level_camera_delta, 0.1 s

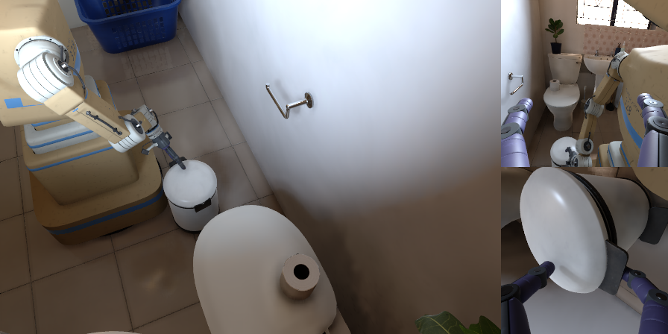R -254 1250 841, 52 76 -38, -42 62 67, 74, tips 0 -45 146, 0 46 147. L -412 612 1122, 31 7 -95, -94 -12 -31, 126, tips 0 75 146, 0 -74 147. Camera 1537, 2 83 55, 100 -2 0

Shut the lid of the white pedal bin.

R499499502500500500509t500491500i500508500 L500500500500500500500
